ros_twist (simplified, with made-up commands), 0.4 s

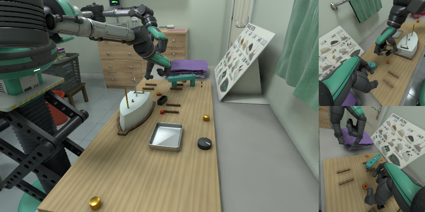R 494 176 97, -17 18 -97, 74 67 0, 23, tips 16 20 106, 17 71 107, 6 44 74, -10 40 66, -22 39 60. L 453 312 156, -12 -23 -97, -87 49 -1, 12, tips 15 -28 125, 16 -65 125, 7 -44 74, -10 -40 66, -21 -39 59. Base. Camera 669 -532 364, -21 85 -48, 98 21 -4

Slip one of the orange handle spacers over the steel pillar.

right_twist: {linear: {x: 0.005, y: 0.014, z: -0.099}, angular: {x: 0.08, y: 0.08, z: 0.29}}
right_gripper: {position: 0.019}
right_thumb: {thumb_x: 0.000, thumb_y: 0.006, thumb_z: 0.001}
right_index: {index_x: -0.001, index_y: 0.003, index_z: 0.002}
right_middle: {middle_x: 0.003, middle_y: -0.001, middle_z: -0.001}
right_ring: {ring_x: -0.002, ring_y: 0.000, ring_z: 0.000}
right_little: {little_x: 0.002, little_y: 0.000, little_z: 0.002}
left_twist: {linear: {x: 0.000, y: 0.000, z: 0.000}, angular: {x: 0.00, y: 0.00, z: 0.00}}
left_gripper: {position: 0.012}
left_thumb: {thumb_x: 0.000, thumb_y: 0.000, thumb_z: 0.000}
left_index: {index_x: 0.000, index_y: 0.000, index_z: 0.000}
left_middle: {middle_x: 0.000, middle_y: 0.000, middle_z: 0.000}
left_ring: {ring_x: 0.000, ring_y: 0.000, ring_z: 0.000}
left_little: {little_x: 0.000, little_y: 0.000, little_z: 0.000}
cmd_vel: {linear: {x: 0.000, y: 0.000}, angular: {z: 0.000}}
